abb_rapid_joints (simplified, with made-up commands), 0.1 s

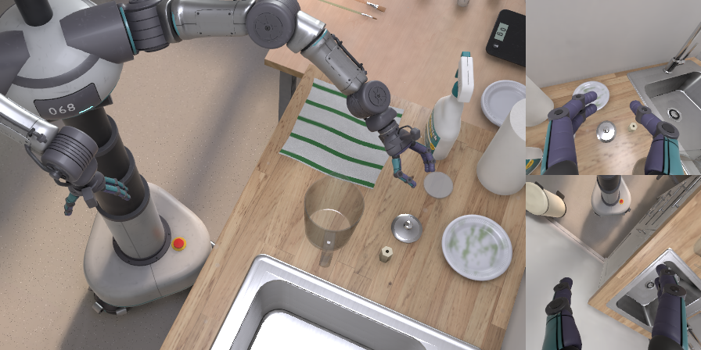R joints 148 -6 40 81 -17 -71 -46, 325 2 335, 0 0 -100, 0 100 0, 83, tips 0 -50 96, 8 49 97, -8 49 97. L joints 128 58 -3 57 55 -10 -5, 433 568 245, 80 33 -50, 38 -92 0, 34, tips 0 23 96, 8 -22 97, -8 -22 97. Torso joints 494. Camera 842 112 1355, -41 15 -90, 34 94 0
T_ROB_R: MoveAbsJ [147.8,-5.9,40.5,81.1,-17.3,-70.9,-46.3], v10, fine, tool0;
T_ROB_R: g_MoveTo 83.2;
T_ROB_R: Set_thumb [0.0,-49.8,96.1];
T_ROB_R: Set_index [7.6,49.0,96.9];
T_ROB_R: Set_middle [-7.6,49.0,96.9];
T_ROB_L: MoveAbsJ [128.2,57.7,-2.7,57.4,55.1,-9.5,-4.9], v10, fine, tool0;
T_ROB_L: g_MoveTo 34.1;
T_ROB_L: Set_thumb [0.0,23.2,96.3];
T_ROB_L: Set_index [7.6,-22.2,96.7];
T_ROB_L: Set_middle [-7.6,-22.2,96.7];
Set_torso [494.3];

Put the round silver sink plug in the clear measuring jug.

T_ROB_R: MoveAbsJ [147.9,-5.9,40.6,80.4,-17.1,-71.7,-46.5], v150, fine, tool0;
T_ROB_L: MoveAbsJ [129.0,57.2,-3.9,57.4,53.8,-9.9,-2.8], v150, fine, tool0;
T_ROB_L: g_MoveTo 34.5;
T_ROB_L: Set_thumb [0.0,23.9,96.5];
T_ROB_L: Set_index [7.6,-22.3,97.1];
T_ROB_L: Set_middle [-7.6,-22.3,97.1];
Set_torso [470.8];
